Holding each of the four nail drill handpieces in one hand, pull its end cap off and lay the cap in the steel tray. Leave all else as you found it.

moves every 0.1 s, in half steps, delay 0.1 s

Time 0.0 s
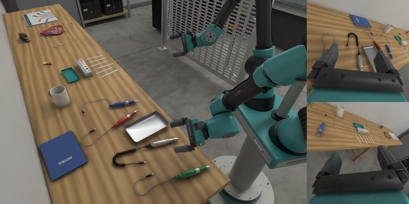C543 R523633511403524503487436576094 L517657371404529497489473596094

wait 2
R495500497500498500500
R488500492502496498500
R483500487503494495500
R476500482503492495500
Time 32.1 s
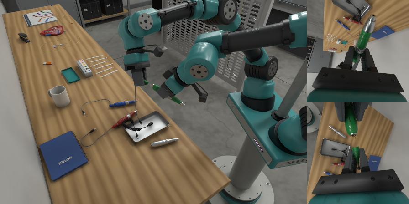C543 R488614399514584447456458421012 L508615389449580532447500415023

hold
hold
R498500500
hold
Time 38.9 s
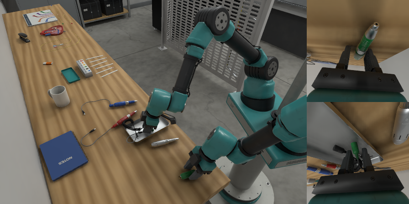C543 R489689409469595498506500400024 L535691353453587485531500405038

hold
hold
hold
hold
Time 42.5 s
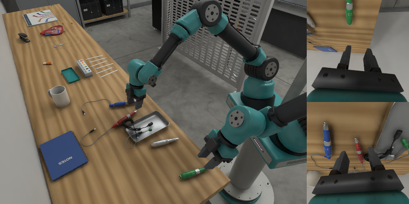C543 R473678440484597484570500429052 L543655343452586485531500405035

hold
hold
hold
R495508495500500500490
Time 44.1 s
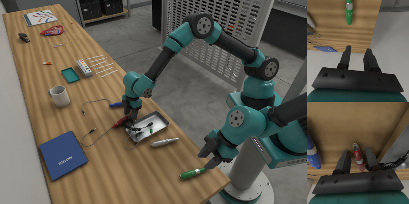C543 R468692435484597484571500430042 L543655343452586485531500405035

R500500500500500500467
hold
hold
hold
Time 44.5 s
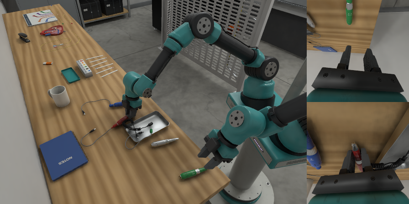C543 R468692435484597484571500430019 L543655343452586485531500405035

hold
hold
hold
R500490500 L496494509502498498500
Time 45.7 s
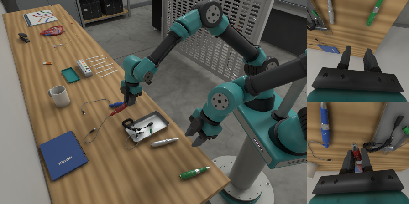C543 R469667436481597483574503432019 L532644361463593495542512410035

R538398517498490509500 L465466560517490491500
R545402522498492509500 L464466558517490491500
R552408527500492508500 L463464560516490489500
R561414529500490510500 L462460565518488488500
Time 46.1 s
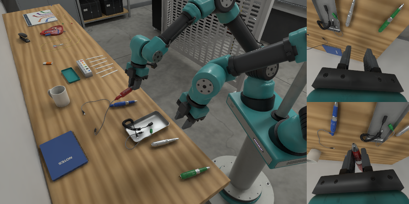C543 R476645439476595481578508438019 L524637374470595505550520416035

R570420533498488513500 L455456574520486488500
R574428534498488513500 L453454581522486488500
R574434534498488513500 L451452583524486487500
R567446530500488510500 L451452581524486487500
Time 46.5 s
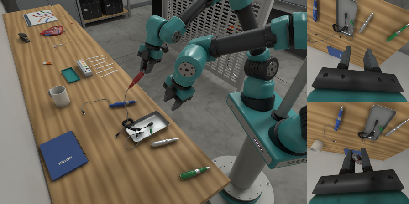C543 R491628446469593479582515444019 L515627390478596516560526425035

R554460524500490508500 L449450583522486486500
R536472515499494504500 L449450583522486486500
R518484509 L451452583524486487500
L452454577522486488500
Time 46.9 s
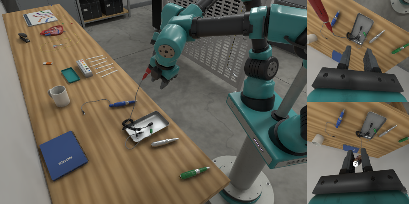C543 R503618452465590476584520450019 L504616409486594530571531437035

R500500502500500502500 L458458567520488490500
L468468555517492491500
R500498500 L478480535511494494500
L487490519
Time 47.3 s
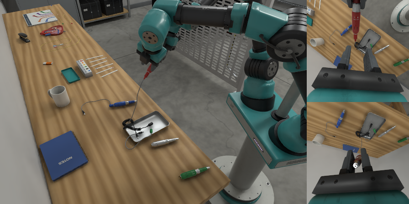C543 R504618452464590476584521450019 L495607424491590543579533448035

R500498500498500500500 L495494507502498500500
R500500500
hold
hold
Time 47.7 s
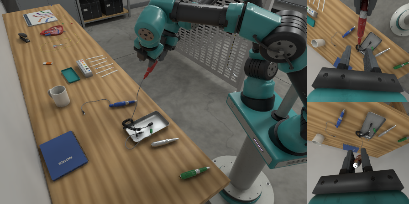C543 R504618452464590476584520450019 L494605426492589545580533450035

hold
hold
hold
hold
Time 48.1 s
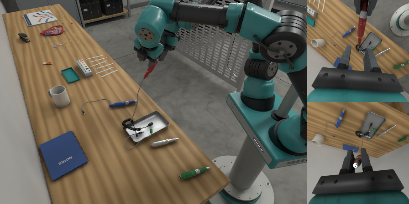C543 R504618452464590476584520450019 L494605426491589545580533450035

hold
hold
hold
hold
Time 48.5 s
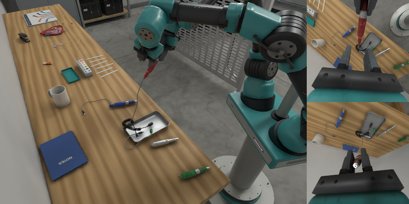C543 R504618452464590476584520450019 L494605426491589545580533450035

L498512500502500500500
L496526501506498497500
L492548502509496494500
L488562502513496491500
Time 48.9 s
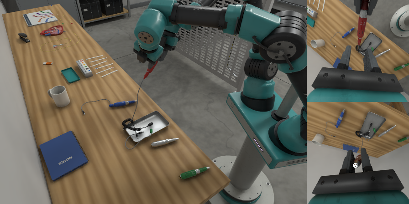C543 R504618452464590476584520450019 L493608426492588546581533451035

L489566504513496491500
L491554504511496494500
L494534501507498497500
L496516501504498497500
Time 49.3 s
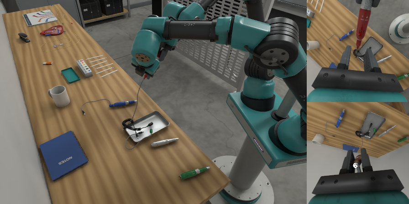C543 R504618452464590476584520450019 L491621427495584554584532457035

hold
hold
hold
L500504502
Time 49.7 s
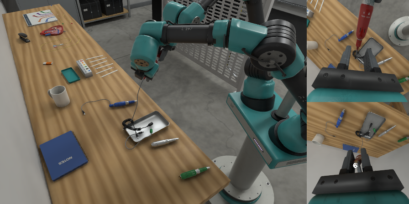C543 R504618452464590476584520450019 L490623427496583555585532458035

L499510506
L498520513
L500526518
L500526518
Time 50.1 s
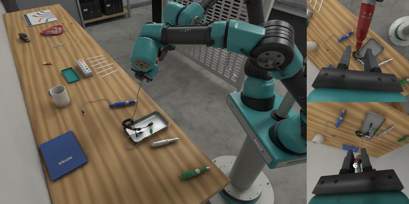C543 R504618452464590476584520450019 L490626429496583555585532458035

L499522515500500500465
L500514510
L499506506
L500502502
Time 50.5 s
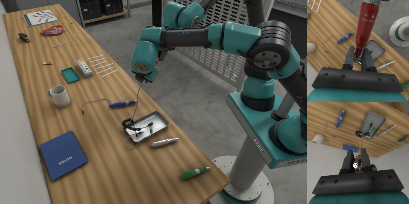C543 R504618452464590476584520450019 L490630432496583555585532458016

hold
L500500500
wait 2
L498502498
L497504494
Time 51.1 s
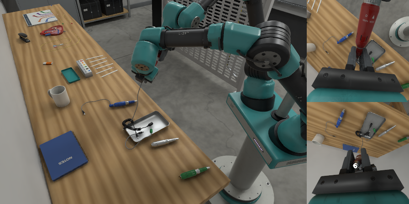C543 R504618452464590476584520450019 L490630432496583555585532458013

L494506489
L489508484
L486512480
L488512482
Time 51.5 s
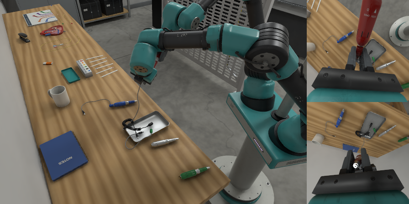C543 R504618452464590476584520450019 L489632430496583555585532458013

L492506489
L495504493
hold
hold
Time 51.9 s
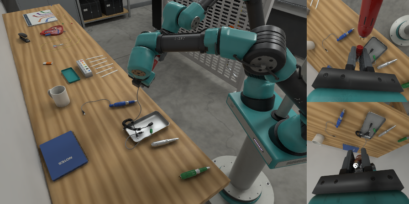C543 R504618452464590476584520450019 L487633428496583555585532458013

hold
R500502508 L500488500496502503500
R500506518 L500476498493506505500
R490518524500502498500 L500456498489510508500
R478534523499504496500 L501440496486516511500
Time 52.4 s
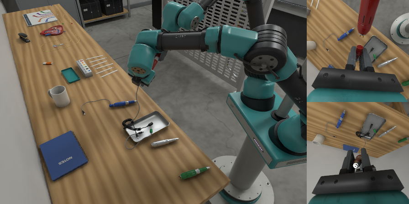C543 R504618454464590476584520450019 L487631428495585553583532455013

R463554507497506494500 L506434489481520516500
R448568486497508494500 L512442477477522519500
R439576469497510494500 L520460466475522519500
R437578461497510494500 L525480459477524519500
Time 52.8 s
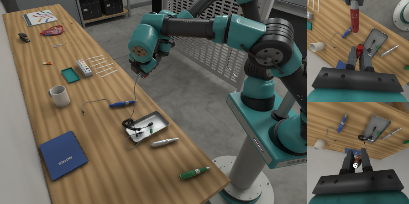C543 R496630455467591476583516446019 L488618425492590542572534440013

R437580457497510494500 L523492461477524519500
R435578458497508494500 L518502468477522517500
R435576458497508494500 L512516479477522517500
R434578456497510494500 L507534484477522519500
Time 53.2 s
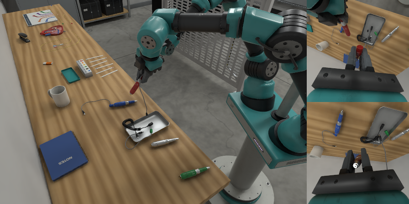C543 R482647447470592476580511440019 L493615417485595528555531423013

R437578457497510494500 L509560486475522519500
R437580459497510493500 L517582484475522519500
R446580466497510493500 L522596488477522519500
R460578471497508494500 L525602491481522516500
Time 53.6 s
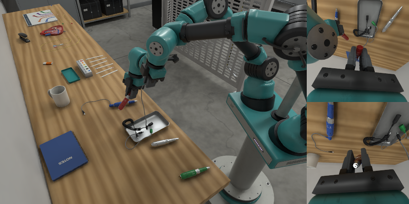C543 R468664438473593476575505435019 L495627413475596514537523410013

R476568482497508496500 L526604499484516513500
R488558492497506496500 L524606506490512510500
R498542500499504496500 L519604515495506505500
R503534504501502496500 L516606519
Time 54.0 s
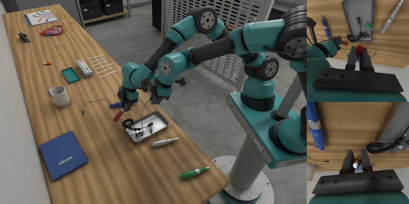C543 R462680434476594476572501430019 L501650413467594506523515404013

R507526505504500497500 L510606522
R507520507505500495500 L506606521
R508516509505500495500 L503596518
R508518509505500495500 L502586512
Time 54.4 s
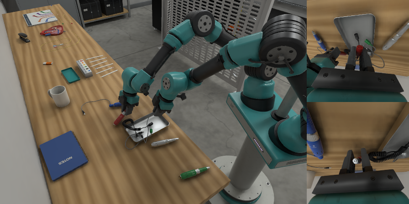C543 R463686435479595478571500430019 L503673417466594505523514404013

R510518508507500495500 L503568504
R507518507507500495500 L500550502
R507514507505500495500 L500530500
R505512505 L498516498
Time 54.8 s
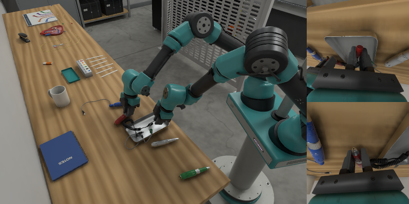C543 R465690436482597483571500430019 L504689419466594506523514404013

R503506504502500498500 L500508498
hold
hold
hold
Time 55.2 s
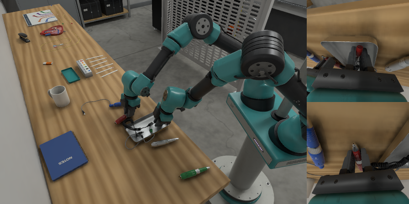C543 R465691437484597484571500430019 L504691419466594506523514404013

hold
hold
hold
hold
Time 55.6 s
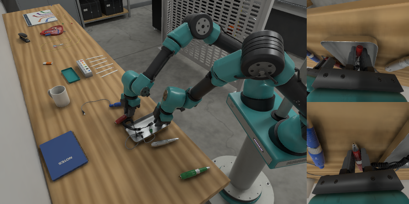C543 R465691437484597484571500430019 L504691419466594506523514404013

hold
hold
hold
hold
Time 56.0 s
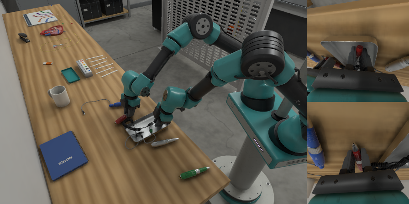C543 R465691437484597484571500430019 L504691419466594506523514404013

hold
hold
R500500500500500500519 L500500500500502500511
hold
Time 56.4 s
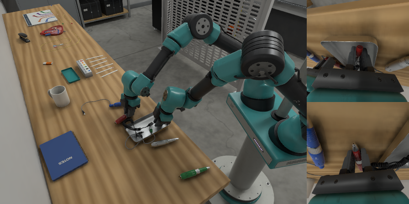C543 R465691437484597484571500430019 L504691419466594506523514404013

hold
hold
hold
hold
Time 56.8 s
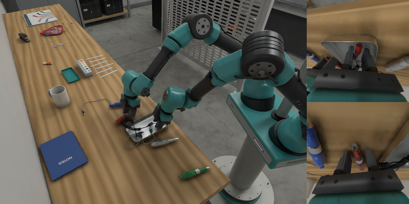C543 R465691437484597484571500430038 L504691419466594506522514403024

R500490500 L500490500
R500474500 L500474500
R500452502500502500500 L502446498
R501436506498506502500 L505422493
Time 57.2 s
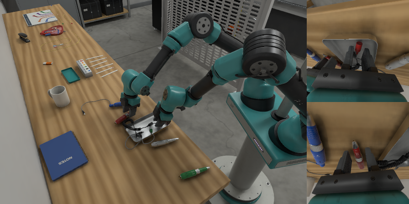C543 R465689437484597484571500430038 L504688419466594506522514403024

R501432516497512507500 L511404484
R501446526496518509514 L517400472500498500512
R501470536494524511500 L522406465
R503490544492530514500 L523418463
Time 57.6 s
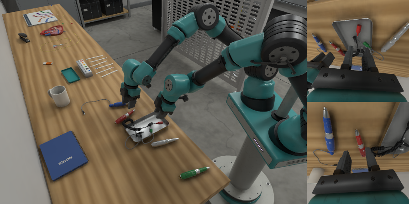C543 R466676441479596484565501424043 L506669415466594506522515404030

R501502549491532514500 L519442470
R502506551491534516500 L512462479
R503508548491532516500 L506482489
R504506540492528514500
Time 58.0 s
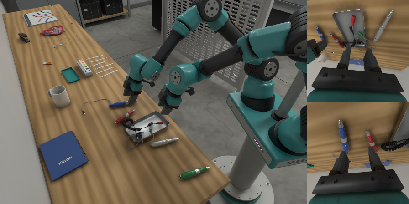C543 R466675451464592485544502410052 L510656409466594506522515404036

R503508536492526512500
R502506530494522509500
R502504520495514507500
R500502512497506505500
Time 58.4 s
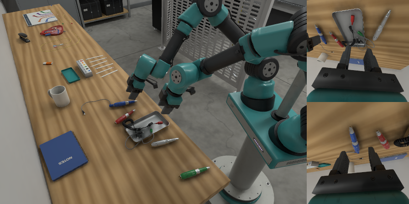C543 R467676459454588488526501404052 L510655408466594506522514404036

R501502506498502502500
hold
hold
R489504498
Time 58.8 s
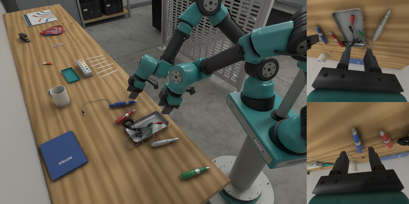C543 R467677461451587488523500403052 L510655408466594506523514404036

R476512494
R459524490
R446534486
R444540486500498500500
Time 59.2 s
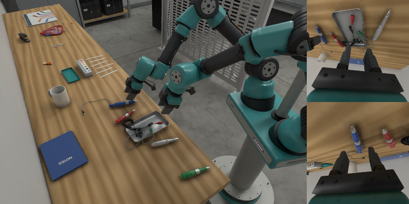C543 R462679460451587488523500403052 L510655408466594506523514404036

R451540489
R468534492
R483526495500500500460
R492516500500500500460
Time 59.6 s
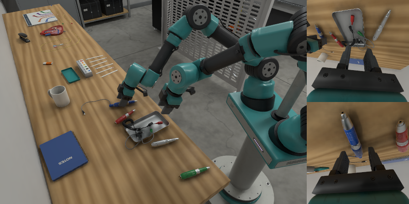C543 R452688457452587488524500403052 L510655408466594506523514404036

R496508501500500500460
R500504500500500500460
hold
R500500500
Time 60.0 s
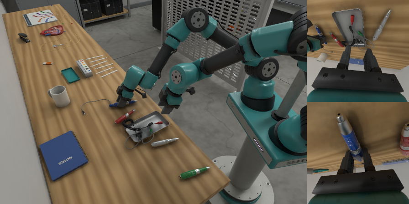C543 R451690457452587488525500403024 L510655408466594506523514404036

hold
hold
R500488500 L498492498502500500500
R500474500 L493484497506500499500
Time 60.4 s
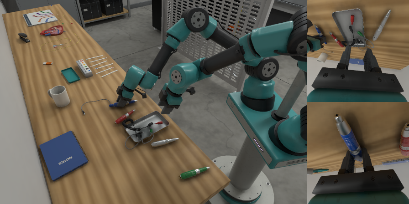C543 R451690457452587488524500403023 L510655408466594506523514404036

R500448500 L487470496512498500500
R500428498498500498500 L481458496518496499500
R502412498493498497500 L481448496522496498500
R505410495491496496500 L479446496524496497500
